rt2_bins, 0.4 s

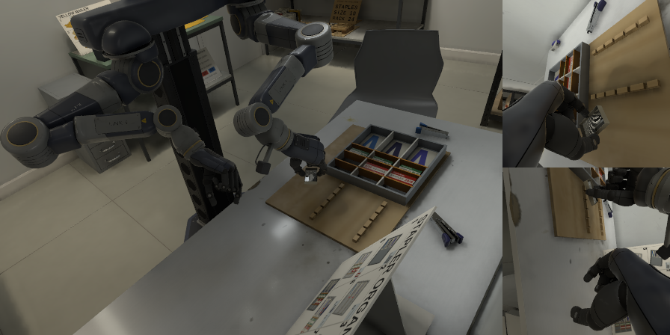R 368 -244 830, 32 -38 -87, 77 64 0, 26, tips 15 18 125, 15 75 126, 6 44 74, -10 40 66, -22 39 60. L 479 -37 822, -18 29 -94, -85 -53 0, 16, tips 15 -26 124, 15 -70 126, 6 -44 69, -10 -40 61, -21 -40 55. Base. Camera 908 -579 1397, -62 50 -61, 71 68 -16

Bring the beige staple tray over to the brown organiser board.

0 128 128 128 128 128 128 184 128 128 128 128 128 128 128 128 128 128 128 128 128 128 128 131 117 131 127 128 23 253 128 128 128 128 128 128 128 128 128 128 128 128 128 128 128 128 128 128
